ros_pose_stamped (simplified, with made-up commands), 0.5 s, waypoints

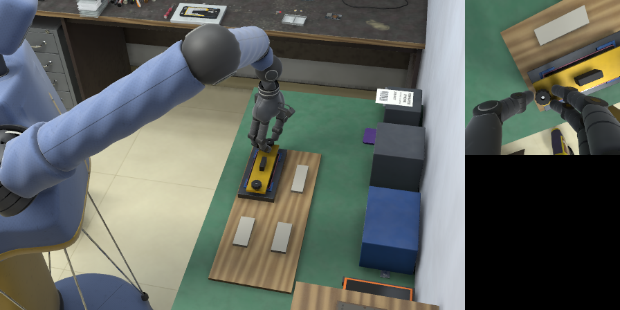R 713 146 889, 0 1 -100, -71 -70 0, 30, tips 0 -27 176, 15 26 178, -15 25 178. Camera 577 -1273 2140, 1 74 -68, 100 -6 -5
pose: {position: {x: 0.7127, y: 0.1459, z: 0.8895}, orientation: {x: -0.923, y: 0.385, z: 0.003, w: 0.003}}
gripper: {position: 0.0302}
thumb: {thumb_x: 0.0000, thumb_y: -0.0272, thumb_z: 0.1761}
index: {index_x: 0.0152, index_y: 0.0258, index_z: 0.1784}
middle: {middle_x: -0.0152, middle_y: 0.0252, middle_z: 0.1782}

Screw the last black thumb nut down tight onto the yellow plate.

pose: {position: {x: 0.7107, y: 0.1464, z: 0.8905}, orientation: {x: -0.993, y: -0.116, z: -0.001, w: 0.002}}
gripper: {position: 0.0298}
thumb: {thumb_x: 0.0000, thumb_y: -0.0273, thumb_z: 0.1761}
index: {index_x: 0.0152, index_y: 0.0256, index_z: 0.1785}
middle: {middle_x: -0.0152, middle_y: 0.0250, middle_z: 0.1783}
